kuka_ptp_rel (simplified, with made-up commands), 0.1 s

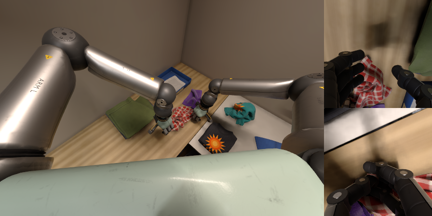R joints 79 52 -112 103 -61 -12 27, 450 -287 779, -1 3 -100, -38 93 3, 0, tips 0 -11 144, 23 -12 140, 0 7 148, -23 -10 142. L joints 98 1 -113 115 -68 -8 62, 366 -31 892, 9 0 -100, 76 64 7, 44, tips 0 32 145, 23 -30 147, 0 -30 147, -23 -30 147. Torso joints 770. Base. Head -5 58. Camera 123 -8 1482, 52 -4 -85, -9 -100 0

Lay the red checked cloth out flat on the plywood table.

R: PTP_REL {A1 0.63, A2 0.15, A3 0.21, A4 0.98, A5 -0.81, A6 0.08, A7 -0.14}
R: GRIP(0.0)
L: PTP_REL {A1 0.01, A2 0.01, A3 0.01, A4 0.07, A5 -0.01, A6 -0.03, A7 0.06}
L: GRIP(44.2)
